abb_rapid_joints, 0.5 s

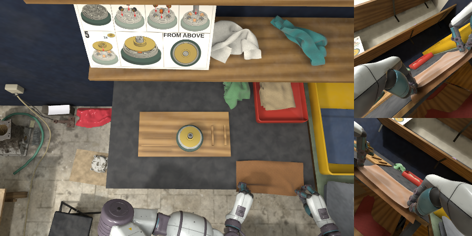R joints 88 70 -109 138 -26 -53 98, 531 -174 28, 43 16 -89, 84 29 46, 0, tips 20 51 153, 33 62 155, 6 64 154. L joints 73 53 -104 140 -36 -84 96, 497 84 29, 56 -9 -82, -81 13 -57, 0, tips 20 -50 154, 30 -64 155, 6 -61 155. Torso joints 452. Base. Camera 458 383 1209, 25 5 -97, 19 -98 0
T_ROB_R: MoveAbsJ [87.6,70.4,-109.3,138.0,-26.2,-53.2,98.3], vmax, fine, tool0;
T_ROB_R: g_MoveTo 0.0;
T_ROB_R: Set_thumb [20.3,51.0,153.2];
T_ROB_R: Set_index [33.4,61.8,154.7];
T_ROB_R: Set_middle [6.1,63.9,153.6];
T_ROB_L: MoveAbsJ [73.1,53.1,-103.7,140.2,-36.4,-83.5,96.0], vmax, fine, tool0;
T_ROB_L: g_MoveTo 0.0;
T_ROB_L: Set_thumb [20.2,-50.3,153.5];
T_ROB_L: Set_index [30.0,-63.5,155.2];
T_ROB_L: Set_middle [6.2,-61.5,154.7];
Set_torso [451.9];
Set_base [0.0,0.0,0.0];

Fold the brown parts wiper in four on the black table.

T_ROB_R: MoveAbsJ [87.3,70.8,-109.3,138.6,-26.7,-53.5,98.2], vmax, fine, tool0;
T_ROB_R: Set_thumb [21.7,52.9,152.2];
T_ROB_R: Set_index [30.1,63.8,153.7];
T_ROB_R: Set_middle [6.1,65.9,154.0];
T_ROB_L: MoveAbsJ [73.4,52.9,-104.6,140.9,-36.9,-84.5,96.0], vmax, fine, tool0;
T_ROB_L: Set_thumb [21.7,-54.3,152.5];
T_ROB_L: Set_index [30.0,-63.1,154.2];
T_ROB_L: Set_middle [6.2,-64.6,154.1];
Set_base [0.1,0.0,0.0];
